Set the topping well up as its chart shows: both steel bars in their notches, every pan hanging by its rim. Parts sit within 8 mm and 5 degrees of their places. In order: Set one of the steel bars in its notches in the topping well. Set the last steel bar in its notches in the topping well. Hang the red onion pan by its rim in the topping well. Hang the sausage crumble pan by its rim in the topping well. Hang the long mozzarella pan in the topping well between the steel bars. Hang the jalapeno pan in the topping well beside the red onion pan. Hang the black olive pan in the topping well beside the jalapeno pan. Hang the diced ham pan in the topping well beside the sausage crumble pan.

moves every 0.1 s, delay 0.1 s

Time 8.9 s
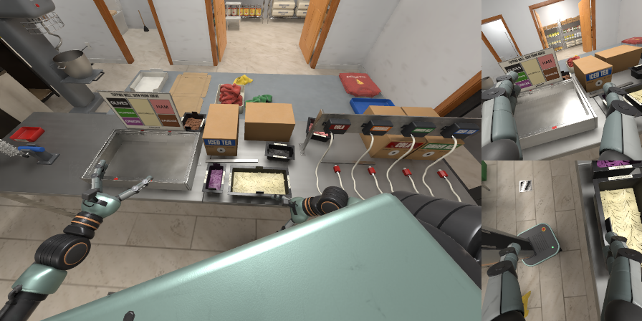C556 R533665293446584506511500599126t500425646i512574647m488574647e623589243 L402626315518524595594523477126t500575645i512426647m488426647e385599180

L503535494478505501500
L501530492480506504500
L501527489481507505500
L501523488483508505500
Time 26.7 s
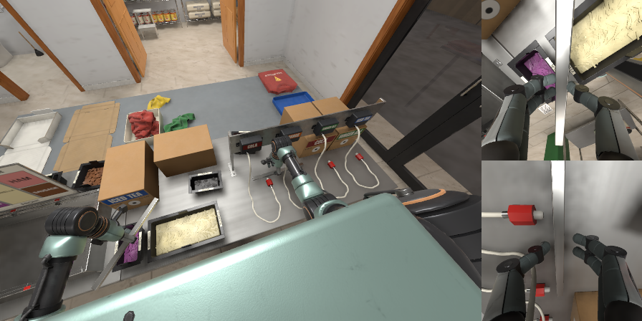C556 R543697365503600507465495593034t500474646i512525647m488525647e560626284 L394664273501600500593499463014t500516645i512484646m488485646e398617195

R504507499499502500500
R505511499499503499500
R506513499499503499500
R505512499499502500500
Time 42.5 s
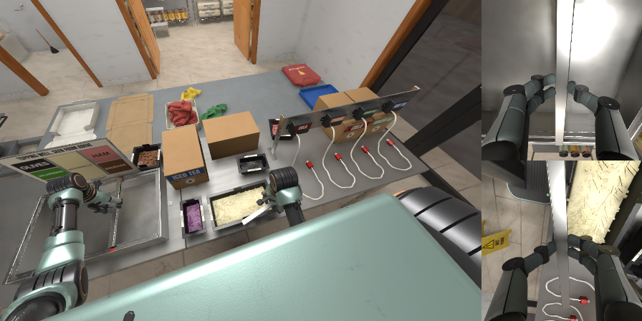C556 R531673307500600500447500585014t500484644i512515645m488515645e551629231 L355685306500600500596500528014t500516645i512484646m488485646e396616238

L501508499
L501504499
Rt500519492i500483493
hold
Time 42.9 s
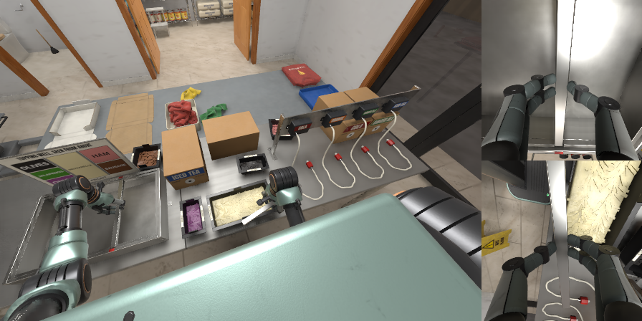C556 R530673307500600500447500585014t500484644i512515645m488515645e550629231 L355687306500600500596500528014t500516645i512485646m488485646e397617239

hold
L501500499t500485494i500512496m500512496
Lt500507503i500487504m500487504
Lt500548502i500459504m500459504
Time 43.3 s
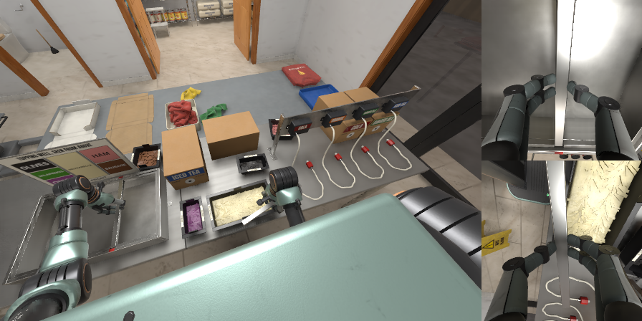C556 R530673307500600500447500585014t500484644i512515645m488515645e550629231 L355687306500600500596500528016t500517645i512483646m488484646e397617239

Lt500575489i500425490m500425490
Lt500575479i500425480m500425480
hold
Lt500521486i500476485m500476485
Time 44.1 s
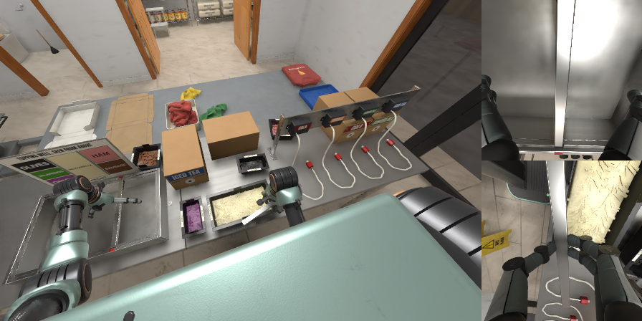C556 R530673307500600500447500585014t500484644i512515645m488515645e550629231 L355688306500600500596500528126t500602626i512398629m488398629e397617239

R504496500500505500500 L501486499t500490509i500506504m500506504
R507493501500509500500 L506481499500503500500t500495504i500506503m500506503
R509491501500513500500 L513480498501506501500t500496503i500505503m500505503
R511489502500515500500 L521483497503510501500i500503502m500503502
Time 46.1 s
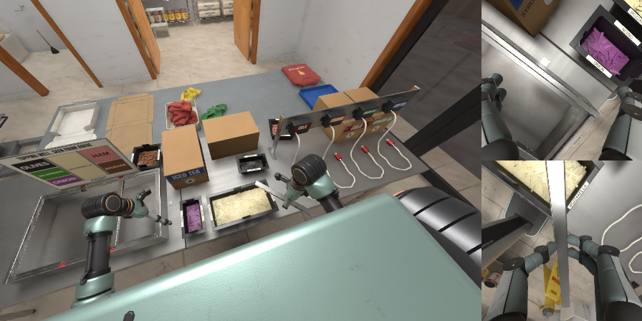C556 R546657308500600500560500580014t500484644i512515645m488515645e588624246 L410675302522594525574500433126t500592634i512410636m488409635e417629211

R507494519500518500500 L531499497504516495500
R507494523500518500500 L531500497504516495500
R508493523500518500500 L530500497504516496500
R509490522501518500500 L531500496503517495500
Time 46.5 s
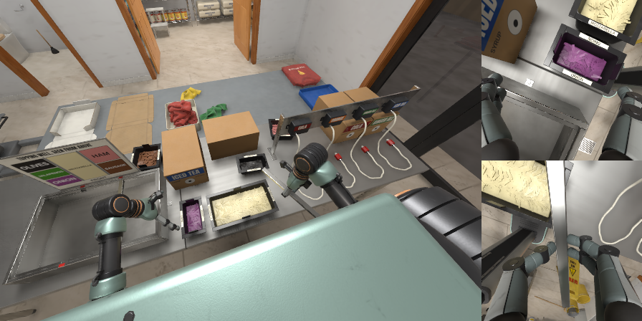C556 R549655318500600500581500559014t500484644i512515645m488515645e594621257 L425675301535591523554501416126t500592634i512410636m488409635e424631210

R511488520501518500500 L531499496503517495500
R512486516500518500500 L530499497502516495500
R513483513500517500500 L528500497502515495500
R511484508500513500500 L522500498502512496500
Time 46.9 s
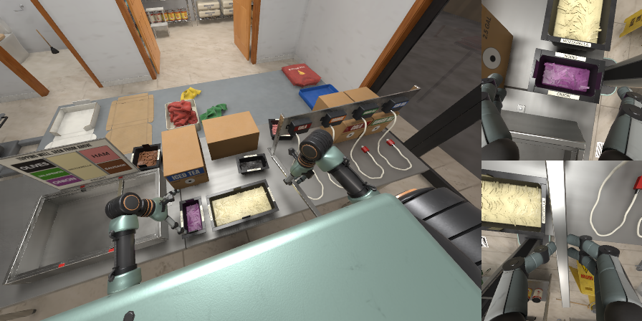C556 R553650325500600500592500539014t500484644i512515645m488515645e604612268 L436675299545587517535500406126t500592634i512410636m488409635e433632214

R508487504500509500500 L515499498501509497500
R503492500500505500500 L507499498
R500496498 L501499498500501499500
hold
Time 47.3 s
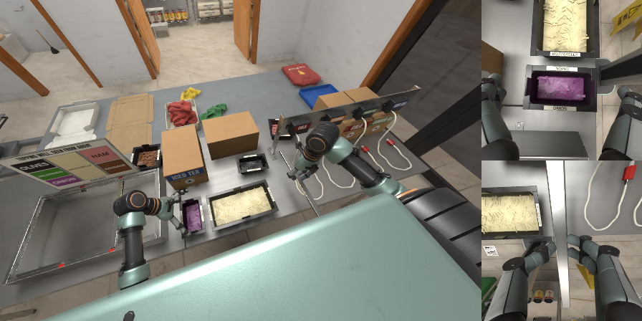C556 R555647326500600500595500531014t500484644i512515645m488515645e609606271 L440675299549586514527500404126t500592634i512410636m488409635e435632215

hold
hold
hold
hold
R499499498
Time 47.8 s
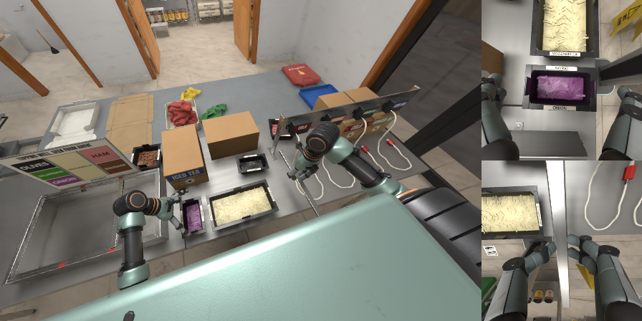C556 R555647326500600500595500531014t500484644i512515645m488515645e609606271 L440675299549586514527500404126t500592634i512410636m488409635e435632215

hold
hold
hold
L500507499
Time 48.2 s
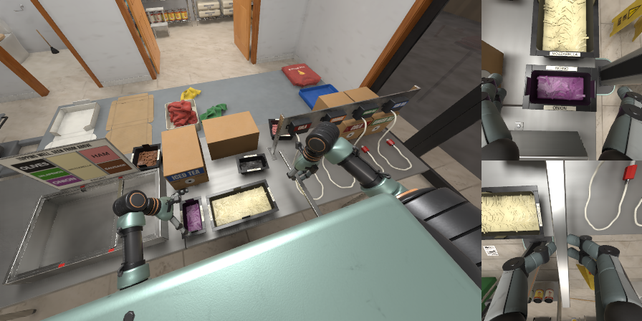C556 R555647326500600500595500531014t500484644i512515645m488515645e609606271 L440675299549586514527500404126t500592634i512410636m488409635e436632215

L499515499
L499521498
L499523498
L499521499
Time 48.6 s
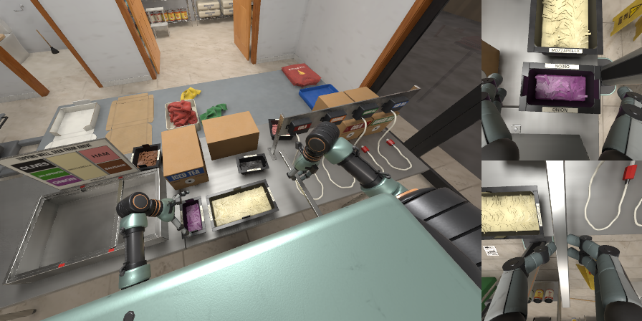C556 R555647326500600500595500531014t500484644i512515645m488515645e609606271 L440682299549586514527500404126t500592634i512410636m488409635e436632215

Rt500520490i500484493 L499516499
L500511499
L500507499
L499503499
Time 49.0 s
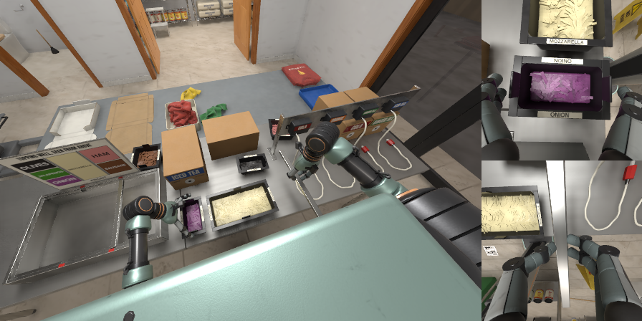C556 R555647326500600500595500531014t500484644i512515645m488515645e609606271 L440689299550586514527500404126t500592634i512410636m488409635e436633215

hold
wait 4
L500500498
hold
hold
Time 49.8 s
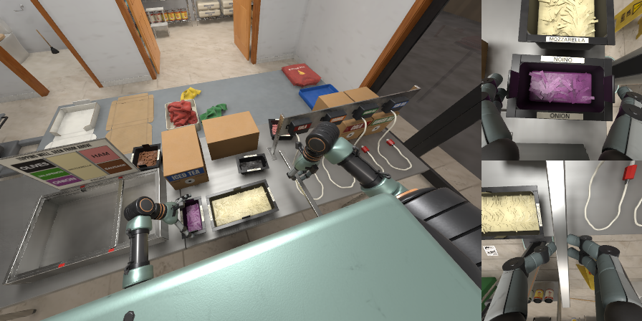C556 R555647326500600500595500531014t500484644i512515645m488515645e609606271 L440690299549586514527500404126t500592634i512410636m488409635e436632215

hold
Lt500493506i500507506m500507506
Lt500490508i500511508m500511508
Lt500489508i500512508m500511508
Lt500499500i500501500m500501500
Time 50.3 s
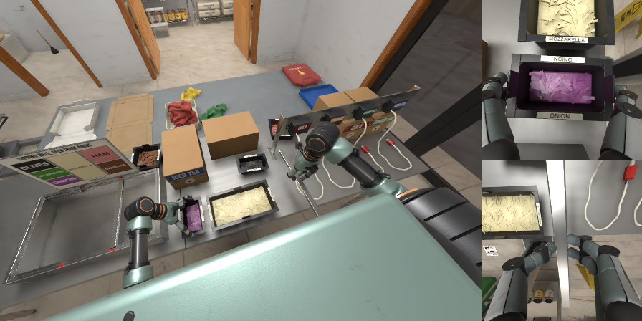C556 R555647326500600500595500531014t500484644i512515645m488515645e609606271 L440689299549586514527500404126t500586640i512417642m488414640e436633215

Lt500497500i500500498m500502500
Lt500496501i500500499m500503501
L499499499t500491505i500507504m500509505
Lt500491505i500508505m500509505
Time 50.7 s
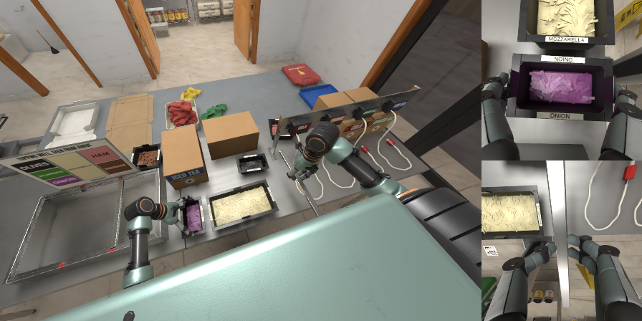C556 R555647326500600500595500531014t500484644i512515645m488515645e609606271 L440689299549586514527500404126t500584640i512417641m488415640e436632215

Lt500491505i500509505m500510505
Lt500490505
Lt500489506m500510505
L499496499t500488506i500509504
L499489499500499500500t500486506m500510505
L497478500500496500500i500510504m500511505
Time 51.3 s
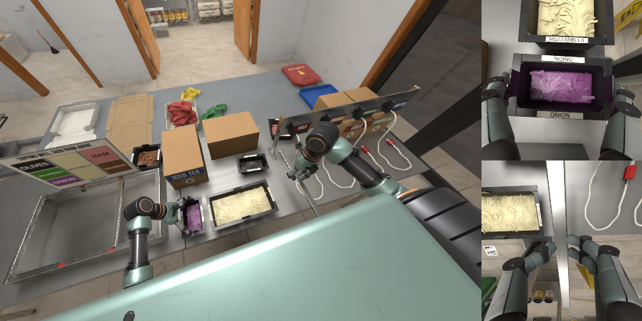C556 R555647326500600500595500531014t500484644i512515645m488515645e609606271 L440689299549586514527500404126t500584640i512418642m488416640e436632215

L492468502500490500500t500485506i500511504m500512505
L488464503500485499500t500485506i500512505m500513506
L486465504500482499500t500484507i500513505m500514506
L484467504500481500500
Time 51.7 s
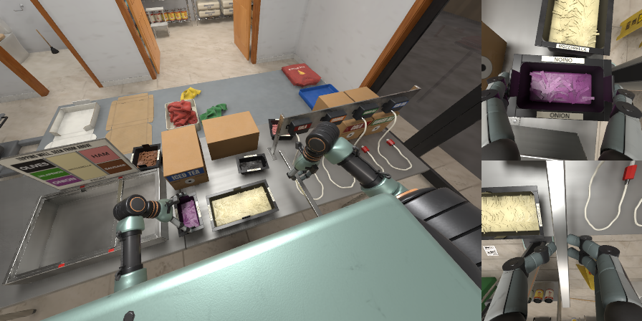C556 R555647326500600500595500531014t500484644i512515645m488515645e609606271 L436676300546586522543500410126t500583640i512418642m488416640e431632211

L484470505500481500500t500482508i500514506m500515507
L484471505500480500500
L485472505500480500500t500480508i500516506m500516507
L485473505500481500500
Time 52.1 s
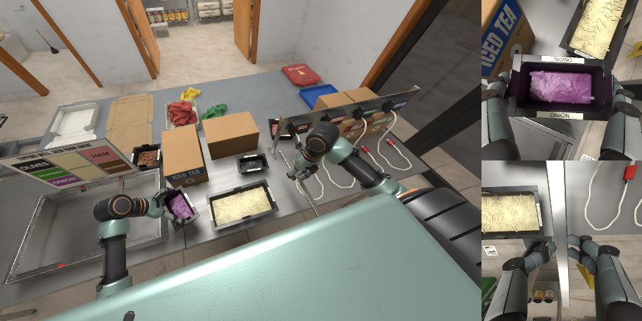C556 R555647326500600500595500531014t500484644i512515645m488515645e609606271 L429663303538586534567500426126t500583641i512418642m488416641e425631208

L485474505501481499500t500478508i500517506m500518507
L485474505501481499500
L485475504500481500500t500476509i500519507m500519508
L487479504500483500500
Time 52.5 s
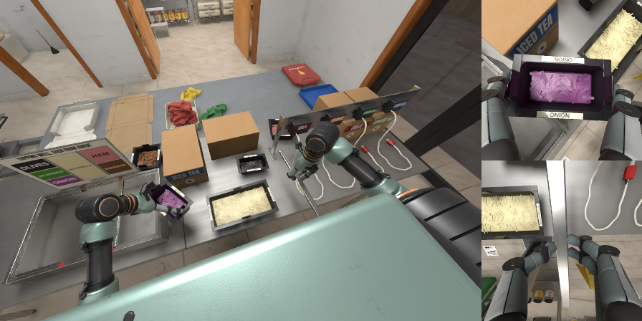C556 R555647326500600500595500531014t500484644i512515645m488515645e609606271 L423652306527586544585500448126t500583641i512419642m488417641e420629207

L490483503500487500500t500475509i500520507m500521508
L494489501500492500500t500474509i500521507
hold
L500498499
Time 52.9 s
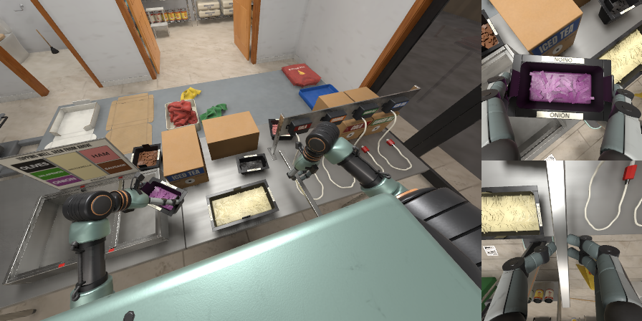C556 R555647326500600500595500531014t500484644i512515645m488515645e609606271 L419647308520586547593499463126t500583641i512419642m488417641e418629208

hold
hold
B501501502
B502504509
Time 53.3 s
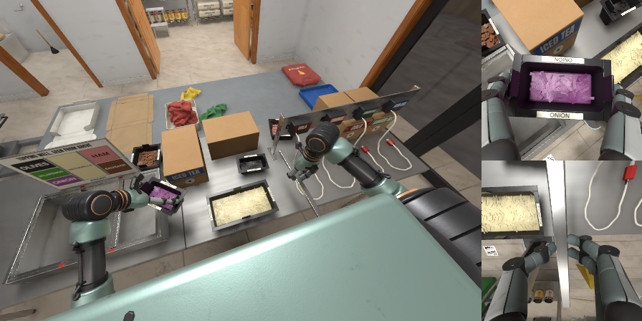C556 R555647326500600500595500531014t500484644i512515645m488515645e609606271 L419647308520586547593499463126t500583641i512419642m488417641e418629208

B505509518
B508514527
B511519537
B512523545
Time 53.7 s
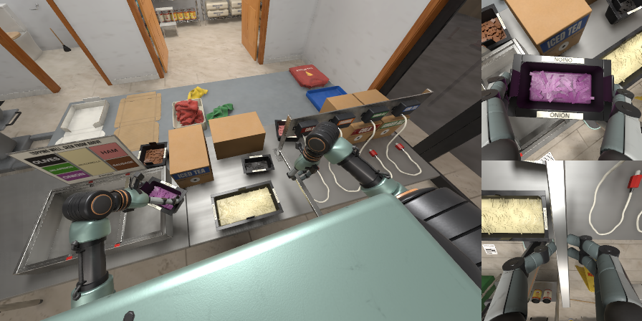C556 R555647326500600500595500531014t500484644i512515645m488515645e605607273 L418646308519586548593500463126t500583641i512419642m488417641e415629208

B514527553
B516531560
B518534566
B519537573
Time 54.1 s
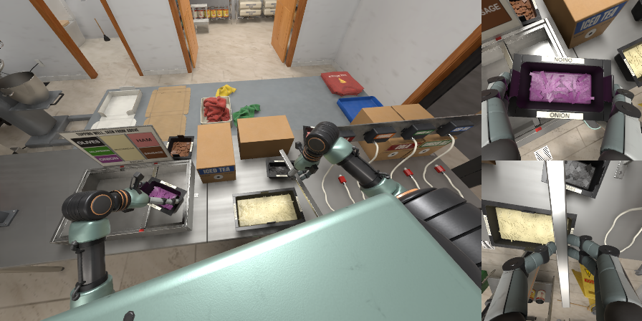C556 R555647326500600500595500531014t500484644i512515645m488515645e605606274 L419647308520586547593500463126t500583641i512419642m488417641e416629206

B519538575
B520541580
B521542581
B521543583
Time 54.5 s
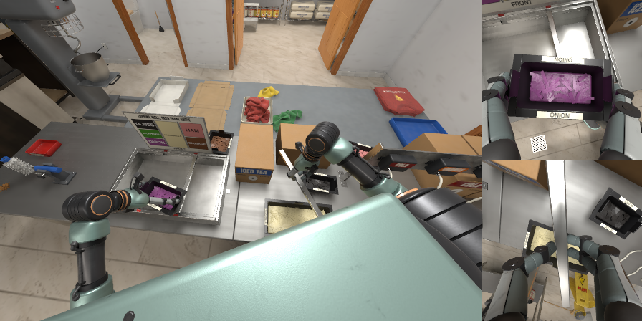C556 R555647326500600500595500531014t500484644i512515645m488515645e609606270 L419647308520586547593499463126t500583641i512419642m488417641e418629207

B521542582
B520541580
B519539577
B519538575
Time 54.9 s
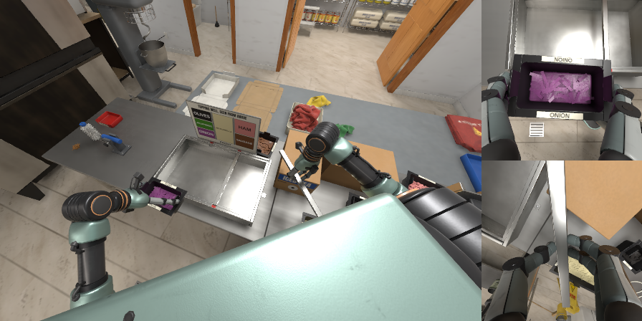C556 R556647325500600499595500531014t500484644i512515645m488515645e606606273 L419647307520586547593499463126t500583641i512419642m488417641e417629205

B518536571
B517533564
B515528555
B513524548
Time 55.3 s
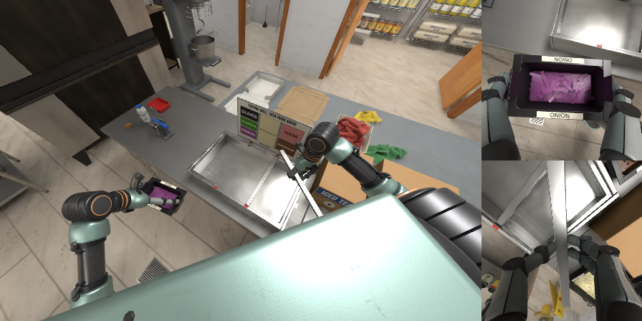C556 R556647326500600500595500531014t500484644i512515645m488515645e608606273 L419647308520586547593499463126t500583641i512419642m488417641e418629206

B511520541
B509516533
B506511522
B503506513
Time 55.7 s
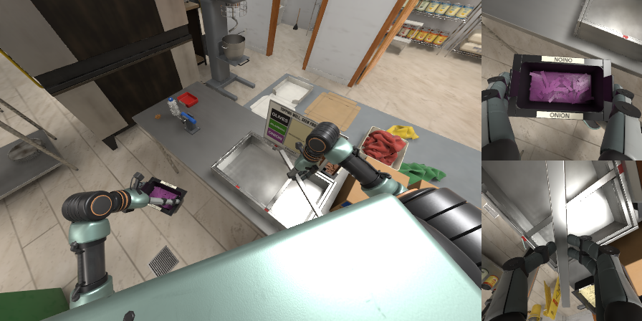C556 R556647326500600500595500531014t500484644i512515645m488515645e610606271 L420647308520586548593499463126t500583641i512419642m488417641e419629207

hold
hold
hold
hold
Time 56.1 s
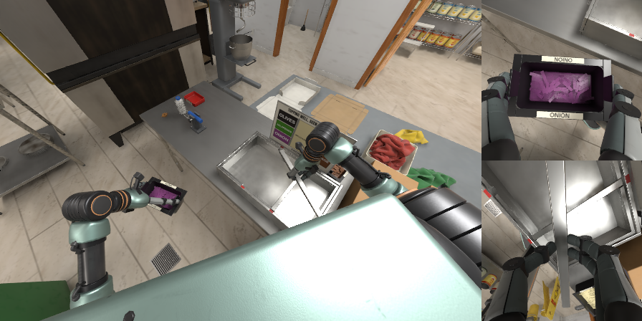C556 R555647326500600500595500531014t500484644i512515645m488515645e610606271 L419647308520586548593499463126t500583641i512419642m488417641e419629208

hold
hold
hold
hold
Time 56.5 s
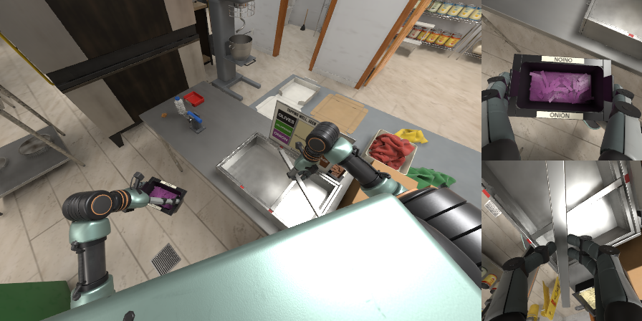C556 R555647326500600500595500531014t500484644i512515645m488515645e610606271 L419647308520586547593499463126t500583641i512419642m488417641e419629208

hold
R499503505500504500500
R496507512500508500500
R493511518500512500500
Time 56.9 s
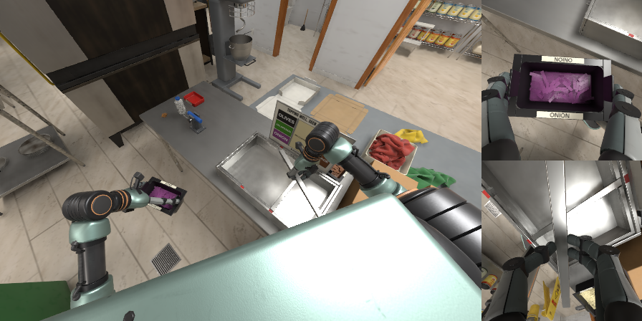C556 R555648328500600500596500527014t500484644i512515645m488515645e604611271 L419647308520586548593500463126t500583641i512419642m488417641e418629208

R493513521500516499500
R494513521500518499500
R496512520500519499500
R494514521500519499500
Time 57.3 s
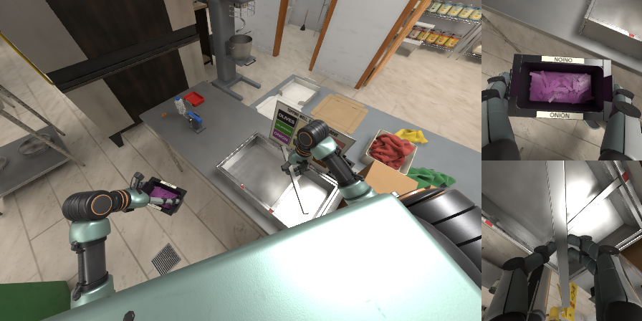C556 R553655338501600499600499501014t500484644i512515645m488515645e591620273 L419647308520586547593499463126t500583641i512419642m488417641e419629208

R490518524501518500500
R483522528501518500500
R478525531500518499500
R471526533500519499500
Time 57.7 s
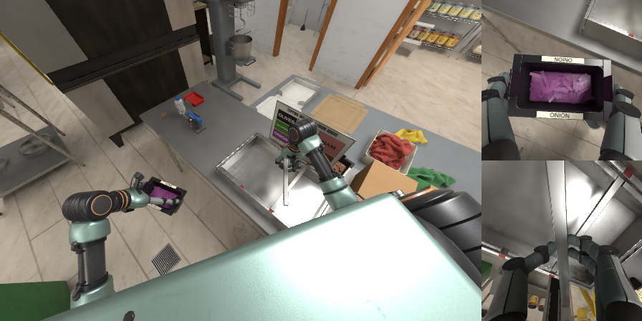C556 R546664350501600498596499474014t500484644i512515645m488515645e573626279 L419647308520586547593500463126t500583641i512419642m488417641e418629208

R468523533501518499500
R465518532501518500500
R463512531501518500500
R462508531501519500500
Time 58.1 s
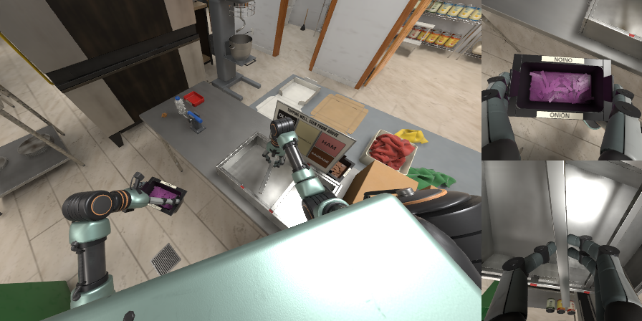C556 R534673362501600497588498452014t500484644i512515645m488515645e553624289 L419647308520586547593499463126t500583641i512419642m488417641e419629208

R464506529501517500500
R473505524500513500500
R486503517500508500500
R495501510501504500500
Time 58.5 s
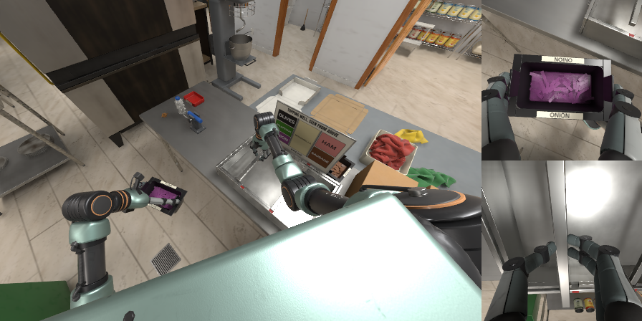C556 R520676374501600497575497434014t500484644i512515645m488515645e542617300 L419647308520586547593499463126t500583641i512419642m488417641e419629208

hold
hold
R501498498
hold
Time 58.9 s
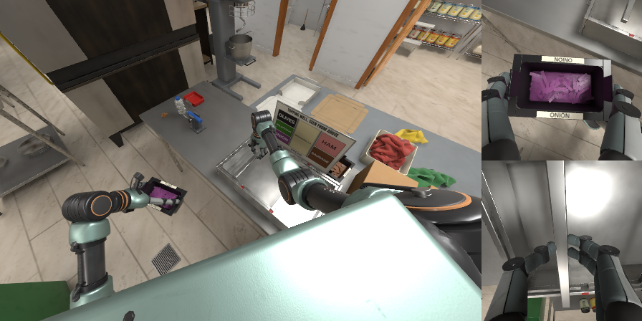C556 R519676376501600498573497432014t500484644i512515645m488515645e542617301 L419647307520586548593499463126t500583641i512419642m488417641e419629208

hold
R508497492
R516496485
R524499479500501500500
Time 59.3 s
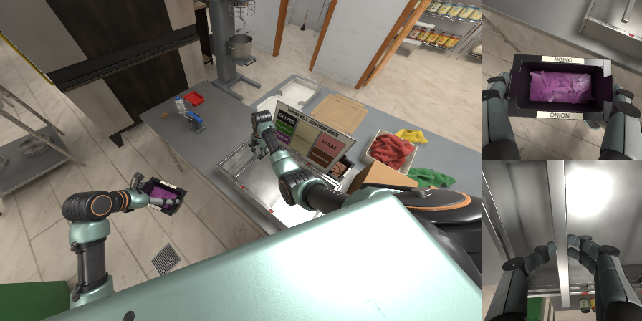C556 R522676374501600497574497432014t500484644i512515645m488515645e545619297 L419647307520586547593499463126t500583641i512419642m488417641e419629207

R525503477
R519510483
R511517490
R504520496499500500500 Li500522507
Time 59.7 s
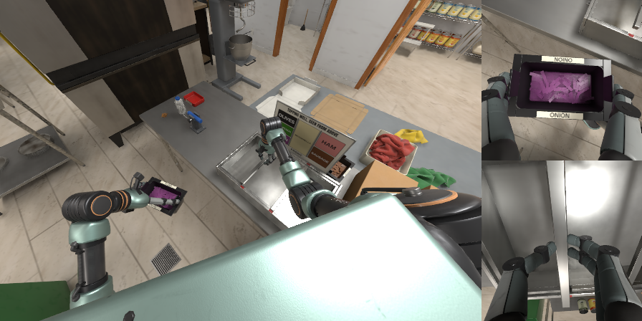C556 R530680367501600498573498432014t500484644i512515645m488515645e551624292 L419647308520586548593500463126t500583641i512419642m488417641e418629208

R501520498
R500514499
R500509499
hold
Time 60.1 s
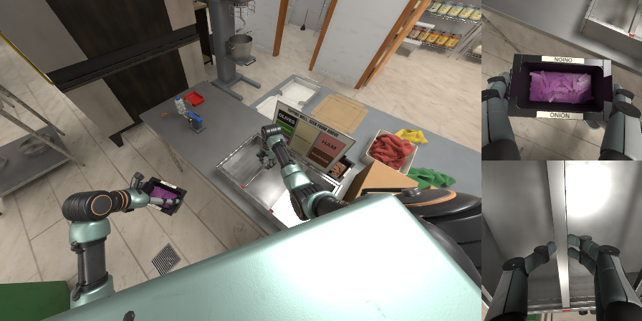C556 R531687366501600497573497432014t500484644i512515645m488515645e551624291 L419647308520586547593499463126t500583641i512419642m488417641e419629208

hold
hold
R500501499
Rt500516493i500487495m500488496
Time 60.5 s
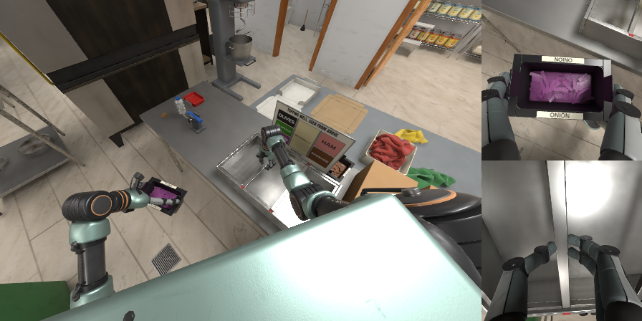C556 R530687366501600497573497432014t500484644i512515645m488515645e551624292 L419647308520586548593499463126t500583641i512419642m488417641e419629208

Rt500507499i500498501m500499501
Rt500472505i500523505m500531505
Rt500436497i500559499m500568495
Rt500420483i500578485m500574486
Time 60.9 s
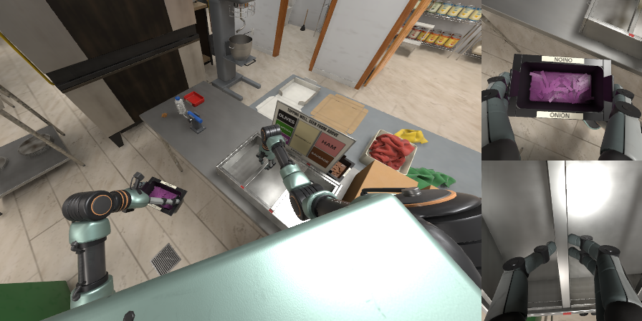C556 R530688366501600497573497432060t500461649i512535651m488541651e551624291 L419647308520586548593499463126t500583641i512419642m488417641e419629208

R501499499t500441480i500561483m500553483
Rt500469483i500532485m500525487
Rt500487490i500517488m500517489
Rt500492493
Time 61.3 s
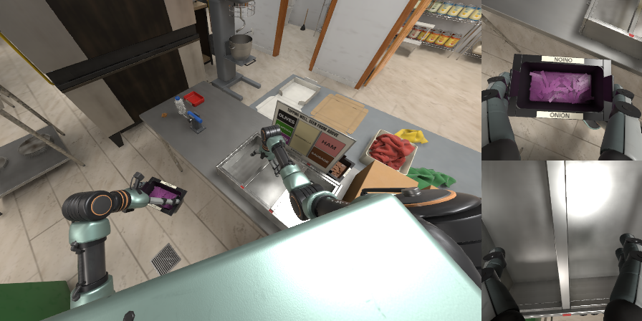C556 R530688366501600497573497432126t500404631i512595634m488595634e551624291 L419647308520586548593499463126t500583641i512419642m488417641e419629208

hold
hold
R501489499t500503503i500495503m500496502 L500499499
R501478498501499500500t500510508i500494503m500489506 L500500499
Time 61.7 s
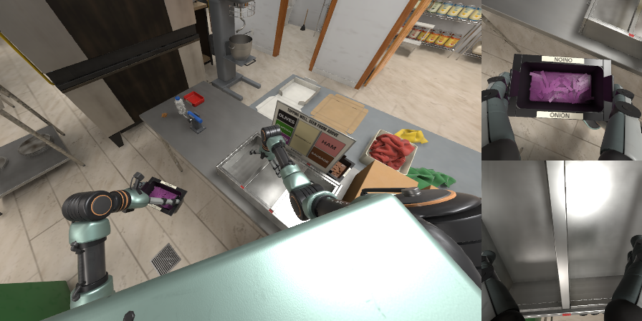C556 R530688366501600497573497432126t500398626i512600630m488602629e551624291 L419647308520586547593499463126t500583641i512419642m488417641e419629208

R500471493503495499500t500505504i500494503 L500500498500499500500
R500470487504490497500t500505504i500495503m500496502 L500501497
R501474482506486495500t500499500i500499501 L500501497500499500500
R501479480507484495500t500505504i500495503m500497502 L500502497500498500500
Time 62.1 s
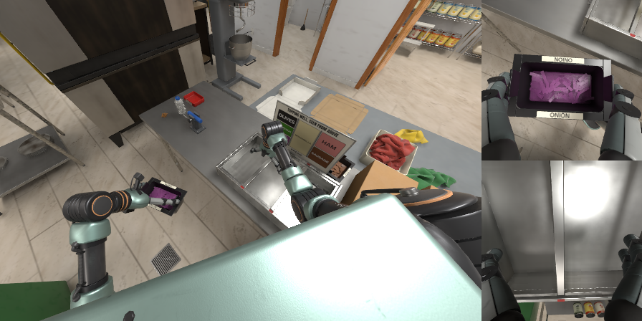C556 R530676363504600502579498439126t500405632i512593634m488592635e551627284 L419648307519586548593499464126t500583641i512419642m488417641e419629207

R501484480507484496500t500502502i500499501m500498501 L499503497501498500500
R501486481507484496500t500506504i500496503m500495503 L499504497501498500500
R501487481508484496500t500501501i500501500m500499500 L499505497500498500500
R501487481508484497500m500501499 L500505497500498500500
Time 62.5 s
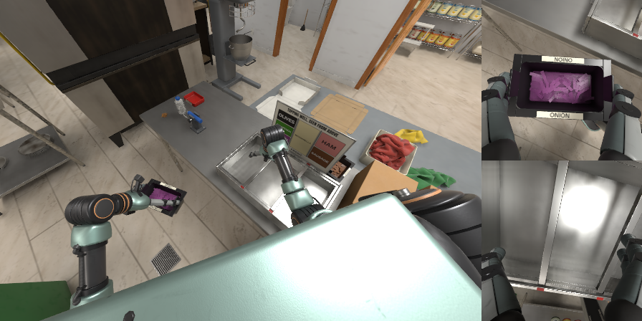C556 R531669355509599515591498460126t500409635i512590636m488590636e551631272 L418650307518586549594499466126t500583641i512419642m488417641e420629205

R502488481508484498500i500501499m500502499 L499505497500498500500
R502489480508485498500 L499505497500497500500
R502489480509485499500 L499505497500497501500
R502489481509484499500 L500505497501498501500
